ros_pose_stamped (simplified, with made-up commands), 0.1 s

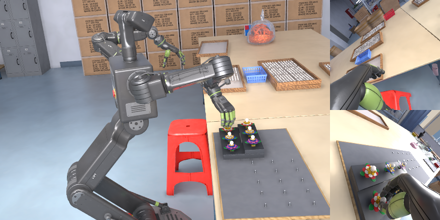R 432 -92 74, 0 0 -100, 37 -93 0, 8, tips 14 36 124, 21 60 125, 4 59 125, -12 55 122, -28 57 109. L 315 458 253, 0 0 -100, -100 0 0, 96, tips 15 12 123, 21 -106 124, 4 -106 125, -13 -107 122, -28 -104 102. Base. Camera -154 -1725 815, 17 92 -35, 97 -21 -9
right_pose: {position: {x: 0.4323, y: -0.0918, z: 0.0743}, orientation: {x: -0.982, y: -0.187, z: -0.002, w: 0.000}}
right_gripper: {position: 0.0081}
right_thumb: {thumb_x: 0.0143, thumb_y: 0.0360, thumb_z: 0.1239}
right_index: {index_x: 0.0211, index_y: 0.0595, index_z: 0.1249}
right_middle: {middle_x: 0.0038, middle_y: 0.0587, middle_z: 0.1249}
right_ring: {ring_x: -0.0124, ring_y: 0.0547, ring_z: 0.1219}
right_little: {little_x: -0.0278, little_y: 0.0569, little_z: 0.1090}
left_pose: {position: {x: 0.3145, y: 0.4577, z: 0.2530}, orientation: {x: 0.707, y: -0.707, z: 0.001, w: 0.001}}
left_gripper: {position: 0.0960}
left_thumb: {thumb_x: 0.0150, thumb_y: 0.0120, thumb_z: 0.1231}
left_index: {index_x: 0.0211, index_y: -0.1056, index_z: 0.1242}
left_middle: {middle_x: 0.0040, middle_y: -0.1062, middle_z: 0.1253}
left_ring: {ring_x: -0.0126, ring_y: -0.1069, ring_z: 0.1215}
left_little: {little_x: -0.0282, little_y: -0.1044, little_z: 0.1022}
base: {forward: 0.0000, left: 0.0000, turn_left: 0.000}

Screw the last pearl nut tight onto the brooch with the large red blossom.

right_pose: {position: {x: 0.4318, y: -0.0937, z: 0.0746}, orientation: {x: -1.000, y: 0.026, z: -0.002, w: -0.001}}
right_gripper: {position: 0.0000}
right_thumb: {thumb_x: 0.0162, thumb_y: 0.0410, thumb_z: 0.1220}
right_index: {index_x: 0.0207, index_y: 0.0565, index_z: 0.1241}
right_middle: {middle_x: 0.0040, middle_y: 0.0565, middle_z: 0.1241}
right_ring: {ring_x: -0.0124, ring_y: 0.0552, ring_z: 0.1219}
right_little: {little_x: -0.0277, little_y: 0.0569, little_z: 0.1090}
left_pose: {position: {x: 0.3145, y: 0.4567, z: 0.2531}, orientation: {x: 0.707, y: -0.707, z: 0.000, w: 0.000}}
base: {forward: -0.0001, left: -0.0001, turn_left: 0.000}
